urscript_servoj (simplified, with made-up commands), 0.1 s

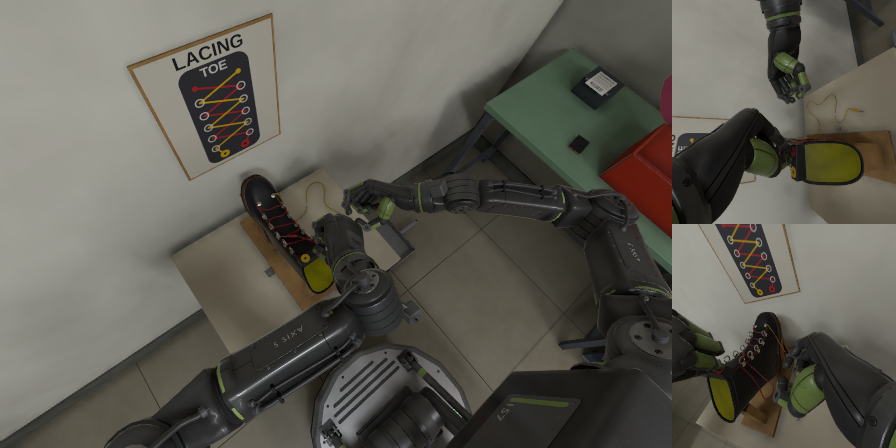R joints 49 60 -58 116 65 -31 73, 489 -107 179, 1 82 -57, 100 -1 0, 5, tips 17 33 106, 18 62 108, 6 43 74, -9 40 66, -21 39 60. L joints 85 22 -82 119 40 -84 29, 467 -10 224, 47 28 -84, -56 82 -5, 0, tips 12 -39 123, 18 -49 125, 7 -44 68, -10 -42 60, -21 -41 55. Torso joints 234. Base. Camera 314 154 800, 27 -34 -90, -62 -78 11
right: servoj([0.8489, 1.0393, -1.0196, 2.0167, 1.1332, -0.5384, 1.2760])
right: rq_move(242)
right: set_thumb([0.017, 0.033, 0.106])
right: set_index([0.018, 0.062, 0.108])
right: set_middle([0.006, 0.043, 0.074])
right: set_ring([-0.009, 0.040, 0.066])
right: set_little([-0.021, 0.039, 0.060])
left: servoj([1.4773, 0.3884, -1.4226, 2.0846, 0.7039, -1.4739, 0.5114])
left: rq_move(255)
left: set_thumb([0.012, -0.039, 0.123])
left: set_index([0.018, -0.049, 0.125])
left: set_middle([0.007, -0.044, 0.068])
left: set_ring([-0.010, -0.042, 0.060])
left: set_little([-0.021, -0.041, 0.055])
set_torso([0.234])
set_base([0.000, 0.000, 0.0000])

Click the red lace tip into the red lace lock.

right: servoj([0.8501, 1.0381, -1.0203, 2.0145, 1.1359, -0.5387, 1.2740])
right: set_little([-0.021, 0.039, 0.059])
left: servoj([1.4574, 0.3926, -1.4405, 2.0852, 0.6873, -1.4649, 0.5154])
left: set_thumb([0.015, -0.041, 0.123])
left: set_index([0.018, -0.048, 0.124])
left: set_ring([-0.010, -0.041, 0.060])
left: set_little([-0.021, -0.041, 0.054])
